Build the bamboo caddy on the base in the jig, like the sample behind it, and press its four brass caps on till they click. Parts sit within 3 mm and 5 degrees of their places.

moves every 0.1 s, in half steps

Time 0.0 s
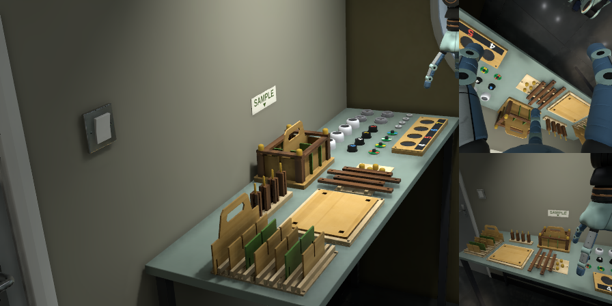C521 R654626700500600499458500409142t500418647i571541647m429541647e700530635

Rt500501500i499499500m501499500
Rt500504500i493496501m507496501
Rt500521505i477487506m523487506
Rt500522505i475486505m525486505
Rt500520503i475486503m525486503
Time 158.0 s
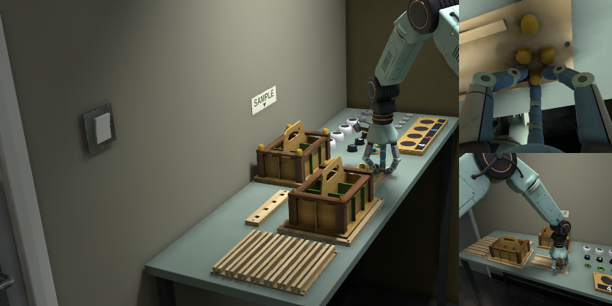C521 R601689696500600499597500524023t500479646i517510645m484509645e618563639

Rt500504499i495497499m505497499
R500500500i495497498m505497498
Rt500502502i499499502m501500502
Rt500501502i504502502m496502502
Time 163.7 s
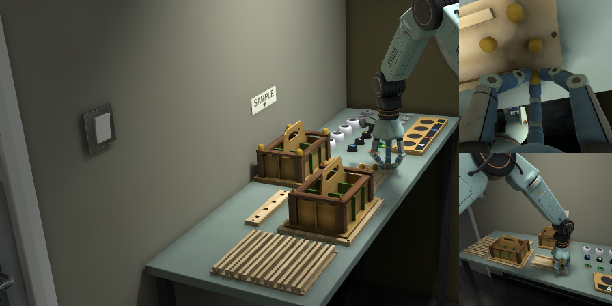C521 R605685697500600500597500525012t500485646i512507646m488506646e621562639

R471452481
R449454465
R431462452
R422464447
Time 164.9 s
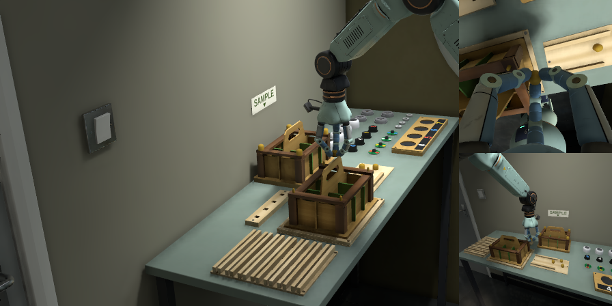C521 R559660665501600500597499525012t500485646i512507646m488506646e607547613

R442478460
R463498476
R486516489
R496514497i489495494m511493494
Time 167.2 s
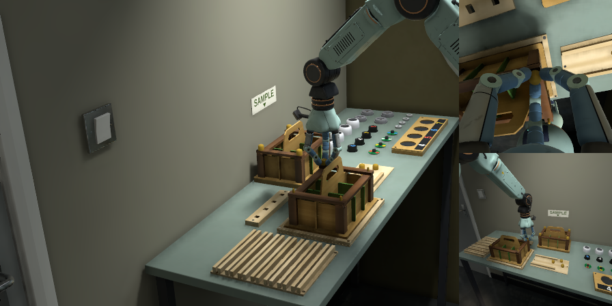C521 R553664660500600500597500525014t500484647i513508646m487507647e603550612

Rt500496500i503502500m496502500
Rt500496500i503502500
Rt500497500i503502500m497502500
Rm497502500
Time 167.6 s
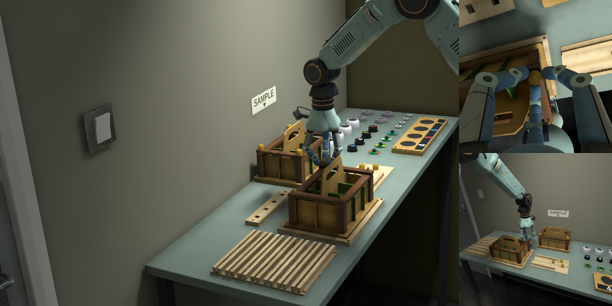C521 R553664660500600500597500525022t500480646i516510646m484509646e603550612

Rt500499500i502501500
hold
hold
hold
R499486498t500505500i496497500m504498500
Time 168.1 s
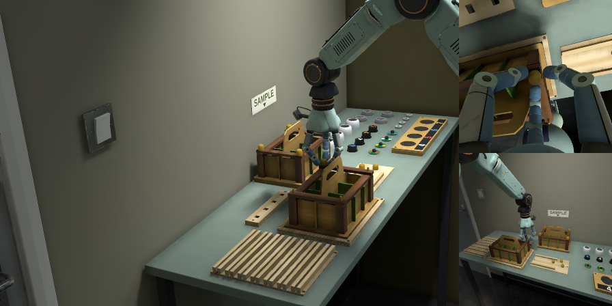C521 R553663660501600500597500525025t500480646i518511646m482510646e603550612

R499474498
R500474500t500505500m504498500
R500482500t500505500i496498500m504498500
R500490500t500505500i496498500m504498500
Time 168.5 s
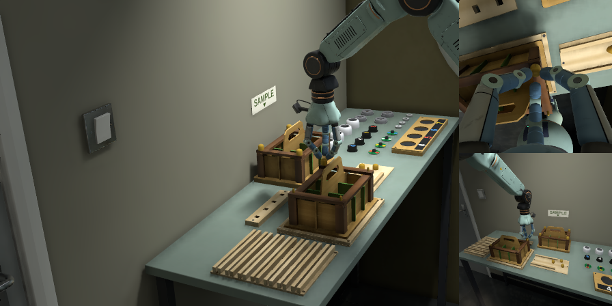C521 R553659660500600500597500525013t500487647i513507647m487507647e604548610

R498496501t500505500i496498500m504498500
Rt500505500i496497500m504498500
R500504500t500505500i496497500m504498500
R500508500t500505500i496497500m505497500
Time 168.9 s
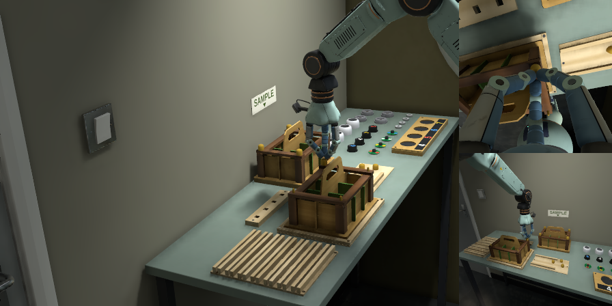C521 R552659660500600500597500525002t500493647i509505647m491505647e604548610

R500510500t500504500i495498500m505497500
R500514500t500501499i497498499m503498499
R500518500t500505497i494496496m506496496
R502520499t500508496i491494494m509495494
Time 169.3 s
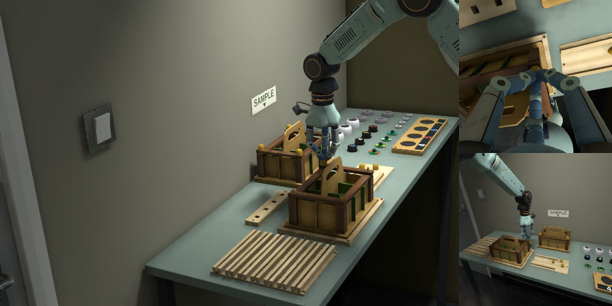C521 R553660660500600500597500525000t500494647i508504647m492504647e604548611

R500522500m509495495
R500522500
hold
hold
R500508500t500505497i492496496m507496496
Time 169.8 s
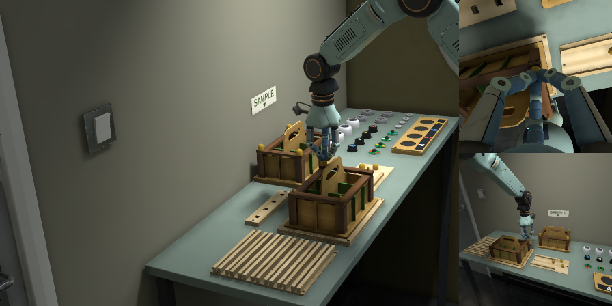C521 R552661660500600500597500525000t500494647i508504647m493505647e604548611

R503494501t500497499i500500498m500500498
R507470505500498500500t500488500i508504499m492504499
R516454514500494500500t500486500i511506500m489506500
R535478534500488500500
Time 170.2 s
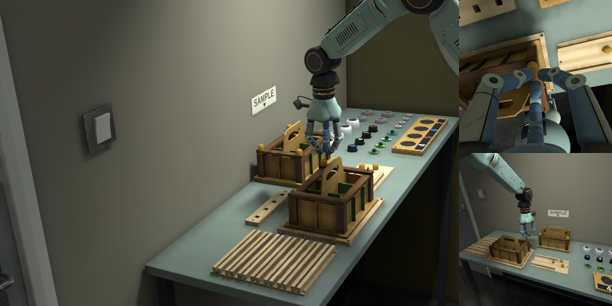C521 R554655662500600500596500527014t500484646i513507646m487508646e606546609

R554516554500484500500
R563538563499480498500
R565544564500478500500
R566546565500478500500
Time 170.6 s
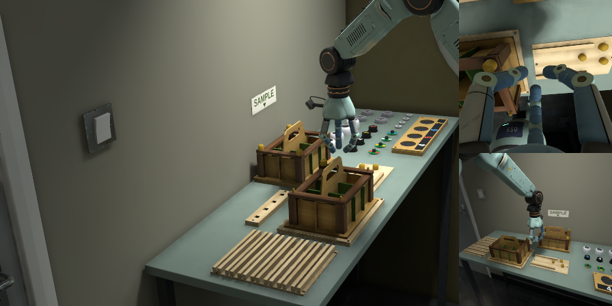C521 R567661674500600499591500541025t500479646i518510647m482510646e609549617

R565544564500480500500
R565544564502480499500
R565546564502478499500
R565546564500478500500
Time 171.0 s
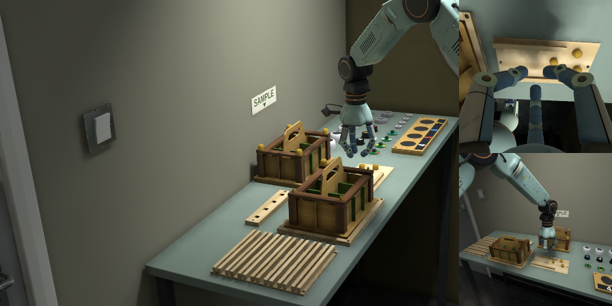C521 R581671689500600499583500555026t500479646i518510647m482511646e612555628

R565544564500480500500
R562542561502480499500
R555538553502482499500
R539528538502486499500
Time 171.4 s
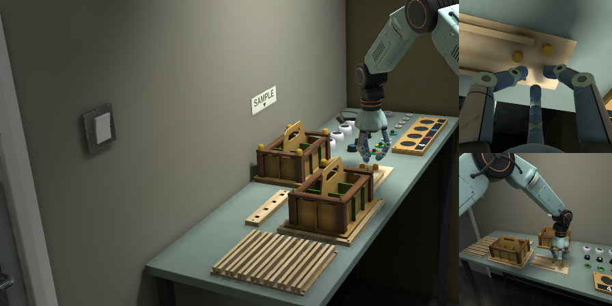C521 R594681702500600499574501567026t500479646i518510647m482511646e617564638

R523516524502492499500
R510506511
hold
hold
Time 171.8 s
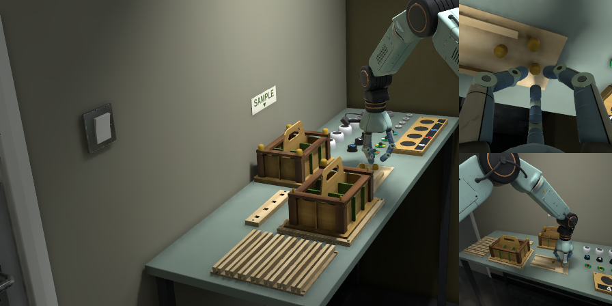C521 R598683705501600499572500570026t500479646i518510647m482511646e618566641

R502508499
R502516499
R500522500
R499524498
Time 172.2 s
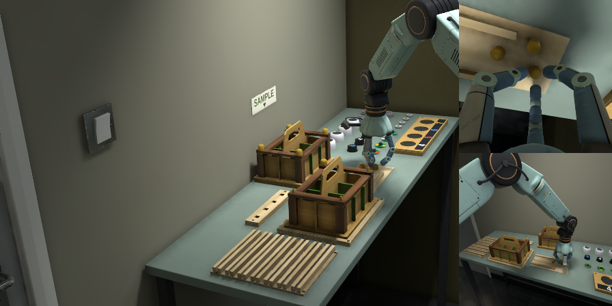C521 R598686705501600499572500570026t500479646i518510647m482511646e618567642

R499520498
R500516500
R500510500
hold
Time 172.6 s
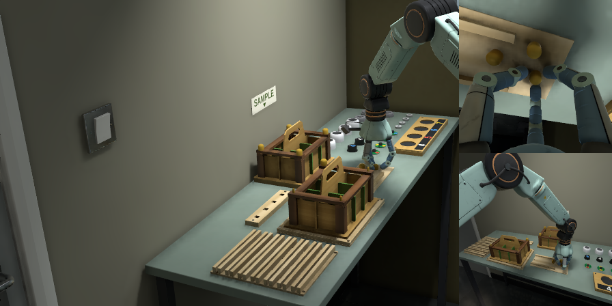C521 R598689705501600499572500570025t500479646i518510646m482511646e617569643

hold
Rt500504500i496498500m504498500
hold
Rt500504500i496498500m504498500
Rt500504500i496498500m504498500
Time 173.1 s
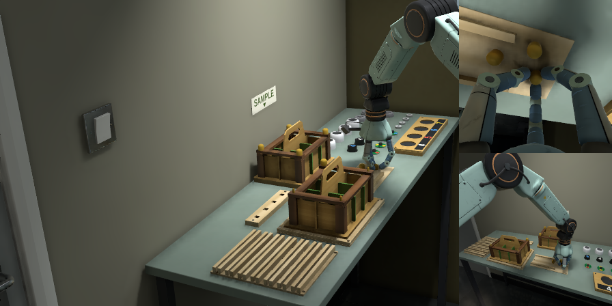C521 R598689705501600499572500570018t500483646i515509646m485509646e617569643

Rt500504500i496498500m504498500
Rt500504500i496497500m504497500
Rt500502499i496497498m504497498
Rt500506497i491495495m508495495
Rt500509494i487493492m512493492
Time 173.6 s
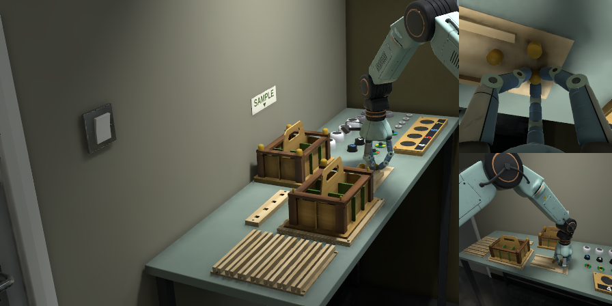C521 R598689705501600499572500570013t500485647i513507647m488507647e617569643

Ri489494493
R501494502m510494494
R500480500t500509496
R498458496
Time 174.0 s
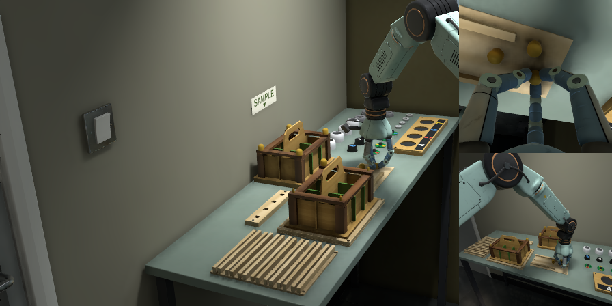C521 R598687705501600499572500570012t500486646i512507646m488507646e618568642

R495434489500498500500
R489422474498496501500
R479420454498494501500
R471434434500490500500
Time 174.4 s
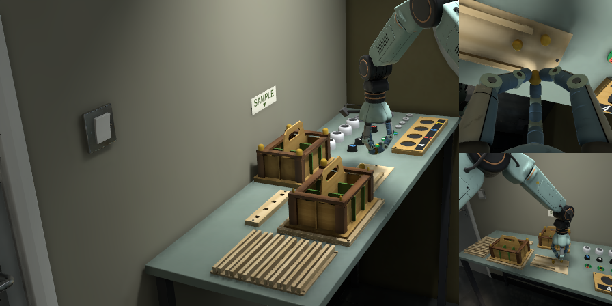C521 R595672699500600499570501572012t500486646i512507646m488507646e619557634

R463450418500488500500i491493494
R461466412500488500500
R460472411500486500500
R461474408497486499500
